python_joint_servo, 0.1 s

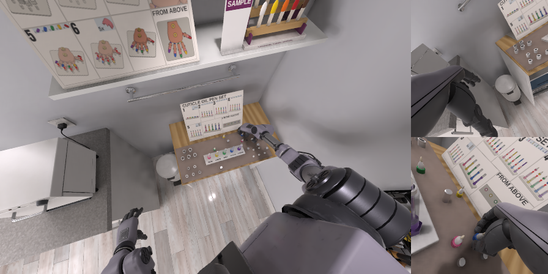R joints -7 33 66 64 -31 -41, 363 -519 25, 0 0 -100, 99 13 0, 17, tips 15 32 125, 22 64 125, 5 63 125, -11 40 66, -27 38 59. L joints -31 6 135 12 -68 -11, 300 260 230, 0 0 -100, -97 26 0, 96, tips 15 12 123, 26 -105 124, 5 -106 125, -16 -106 122, -40 -102 103. Torso joints 651. Base. Camera 206 -37 960, 31 -25 -92, -63 -78 0
right.servo_j([-0.119, 0.584, 1.150, 1.119, -0.549, -0.714])
right.gripper.move(0.017)
right.move_thumb(0.015, 0.032, 0.125)
right.move_index(0.022, 0.064, 0.125)
right.move_middle(0.005, 0.063, 0.125)
right.move_ring(-0.011, 0.040, 0.066)
right.move_little(-0.027, 0.038, 0.059)
left.servo_j([-0.539, 0.113, 2.364, 0.215, -1.185, -0.184])
left.gripper.move(0.096)
left.move_thumb(0.015, 0.012, 0.123)
left.move_index(0.026, -0.105, 0.124)
left.move_middle(0.005, -0.106, 0.125)
left.move_ring(-0.016, -0.106, 0.122)
left.move_little(-0.040, -0.102, 0.103)
torso.move(0.651)
base.move(0.000, 0.000, 0.000)

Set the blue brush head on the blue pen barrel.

right.servo_j([-0.119, 0.586, 1.145, 1.136, -0.542, -0.742])
right.gripper.move(0.000)
right.move_thumb(0.015, 0.037, 0.125)
right.move_index(0.022, 0.059, 0.125)
right.move_middle(0.005, 0.059, 0.125)
right.move_ring(-0.011, 0.040, 0.067)
left.servo_j([-0.539, 0.114, 2.364, 0.216, -1.185, -0.184])
